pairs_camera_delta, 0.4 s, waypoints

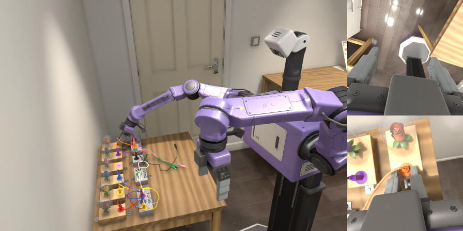R -316 151 1509, -52 80 28, -21 -44 87, 21. L 106 185 704, 5 88 47, -36 -42 83, 94. Base. Camera 882, -6 -88 -47

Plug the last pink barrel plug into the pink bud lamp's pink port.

R: position x=+64 y=-41 z=-49 rotation rx=+2.1 ry=+10.4 rz=-7.3 | L: position x=+0 y=+0 z=+0 | base forward=+0 left=+0 turn_left=+0.0
